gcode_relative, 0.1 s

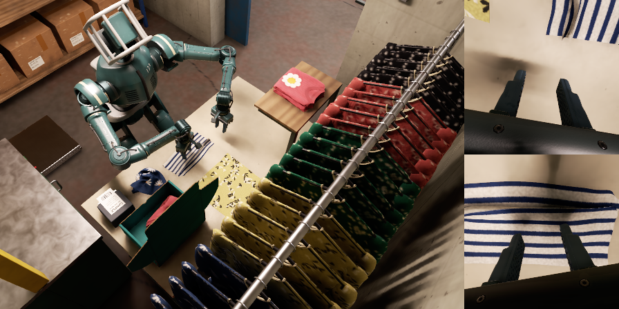R 416 -18 50, 1 0 -100, 36 -93 0, 46. L 452 196 86, 0 -10 -100, -100 -1 0, 40. Base. Camera 1176 -590 1501, -34 42 -84, 75 66 3

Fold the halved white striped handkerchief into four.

T1 G91 G1 X-2.2 Y5.0 Z-1.3 A-0.1 B0.0 C-3.8 S45.9
T2 G91 G1 X1.7 Y4.5 Z1.2 A-0.4 B0.0 C0.0 S40.4
